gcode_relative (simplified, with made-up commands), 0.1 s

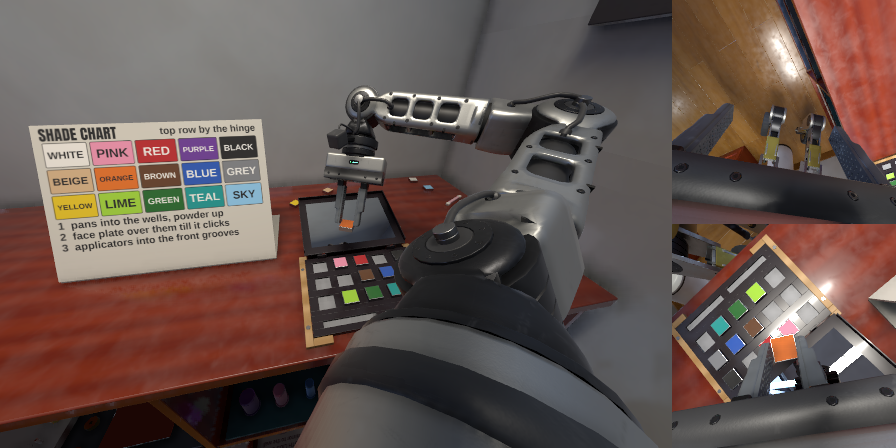R 249 -415 106, -9 45 -89, 98 19 0, 27. L 442 147 253, 0 0 -100, 0 -100 0, 110. Base. Head -60 34. Camera 84 -77 351, 41 -72 -57, -87 -50 0

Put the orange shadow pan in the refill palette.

T1 G91 G1 X-7.2 Y14.9 Z-6.5 A0.0 B0.0 C5.2 S0.0
